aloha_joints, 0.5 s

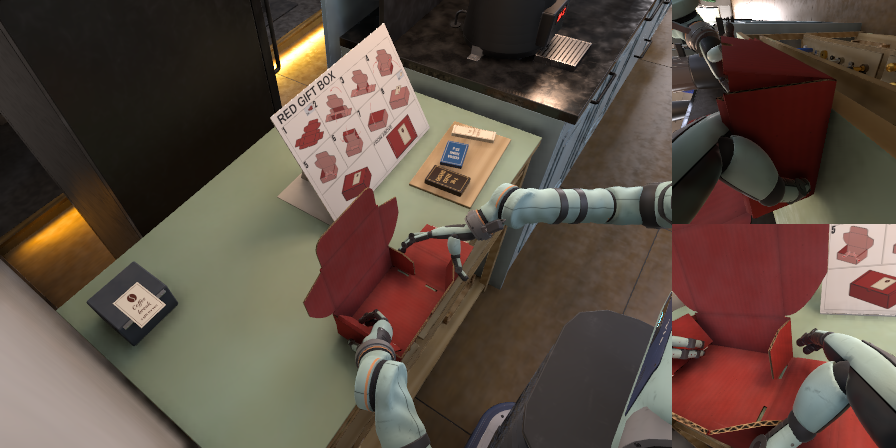R joints 17 40 -27 114 63 -49 68, 445 -95 36, -7 78 -62, 100 3 -7, 81, tips 13 -31 89, 18 110 90, 4 110 91. L joints 16 21 -18 114 58 -68 -58, 486 101 24, 71 -1 -70, 1 100 0, 34, tips 13 -19 104, 18 -69 105, 3 -62 105. Torso joints 221. Base. Camera 237 406 853, 42 -47 -78, -80 -60 -7
[0.286, 0.362, -0.321, 1.982, 1.012, -1.192, -1.012, 0.43, 0.013, -0.019, 0.104, 0.018, -0.069, 0.105, 0.003, -0.062, 0.105, 0.295, 0.694, -0.469, 1.996, 1.106, -0.863, 1.188, 1.00, 0.013, -0.031, 0.089, 0.018, 0.110, 0.090, 0.004, 0.110, 0.091, 0.221, 0.000, 0.000, 0.000]

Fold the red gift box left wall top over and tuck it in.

[0.267, 0.354, -0.324, 1.967, 0.984, -1.135, -1.069, 0.41, 0.013, -0.019, 0.104, 0.017, -0.069, 0.105, 0.004, -0.061, 0.105, 0.429, 0.705, -0.516, 1.849, 1.263, -0.836, 1.058, 1.00, 0.013, -0.031, 0.089, 0.018, 0.110, 0.090, 0.004, 0.110, 0.091, 0.220, 0.000, 0.000, 0.000]
